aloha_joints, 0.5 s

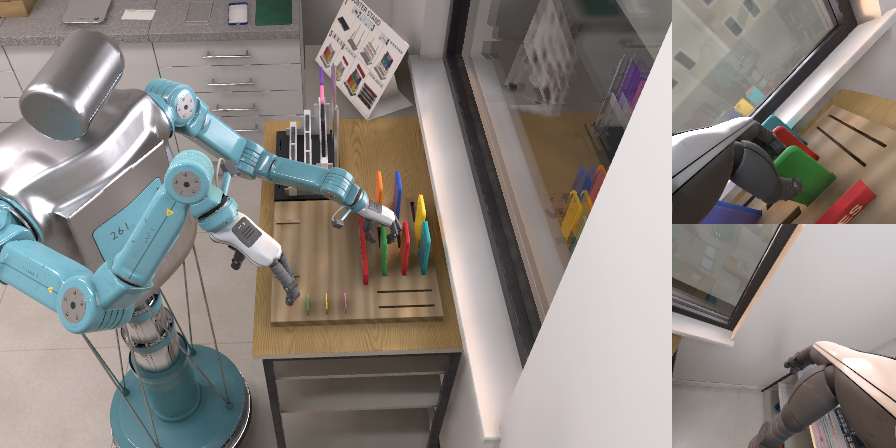R joints 96 6 -42 76 42 -115 44, 538 -73 606, 0 0 -100, 100 0 0, 96, tips 15 -12 123, 21 106 124, 4 106 125. L joints 10 29 3 93 8 -66 32, 485 457 150, 6 4 -100, -86 -51 -7, 27, tips 15 -26 125, 21 -68 125, 4 -68 125. Torso joints 460. Base. Camera 989 -552 1466, -36 56 -75, 84 54 0
[0.182, 0.508, 0.049, 1.617, 0.137, -1.159, 0.557, 0.28, 0.015, -0.026, 0.125, 0.021, -0.068, 0.125, 0.004, -0.068, 0.125, 1.670, 0.112, -0.741, 1.333, 0.740, -2.013, 0.767, 1.00, 0.015, -0.012, 0.123, 0.021, 0.106, 0.124, 0.004, 0.106, 0.125, 0.460, 0.000, 0.000, 0.000]

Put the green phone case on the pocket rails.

[0.181, 0.507, 0.049, 1.615, 0.136, -1.155, 0.558, 0.12, 0.016, -0.038, 0.123, 0.022, -0.062, 0.123, 0.003, -0.064, 0.126, 1.670, 0.112, -0.741, 1.333, 0.740, -2.012, 0.767, 1.00, 0.015, -0.012, 0.123, 0.021, 0.106, 0.124, 0.004, 0.106, 0.125, 0.460, 0.000, 0.000, 0.000]
